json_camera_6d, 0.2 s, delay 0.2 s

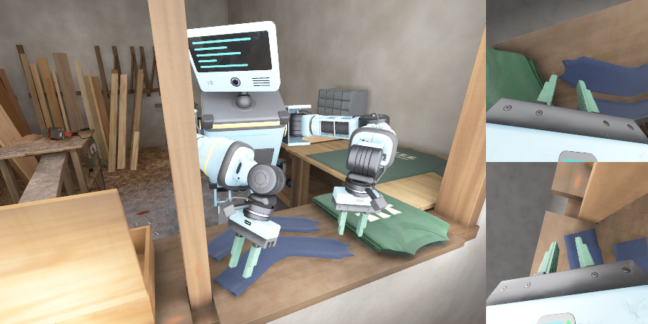R -5 238 544, -28 96 4, -74 -24 63, 33. L 298 190 663, -1 94 35, -99 -6 12, 39. Base. Camera 477, -3 -94 -34
{"right": {"position": [-0.005, 0.238, 0.544], "rotation": [-0.611, -0.148, -0.778, -0.739, -0.245, 0.627], "gripper": 0.033}, "left": {"position": [0.298, 0.190, 0.663], "rotation": [-0.133, 0.344, -0.929, -0.991, -0.057, 0.121], "gripper": 0.039}, "base": [0.000, 0.000, 0.000]}

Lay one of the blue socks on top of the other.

{"right": {"position": [-0.005, 0.275, 0.555], "rotation": [-0.611, -0.148, -0.778, -0.739, -0.245, 0.627], "gripper": 0.033}, "left": {"position": [0.298, 0.228, 0.676], "rotation": [-0.133, 0.345, -0.929, -0.991, -0.057, 0.121], "gripper": 0.039}, "base": [0.000, 0.000, 0.000]}
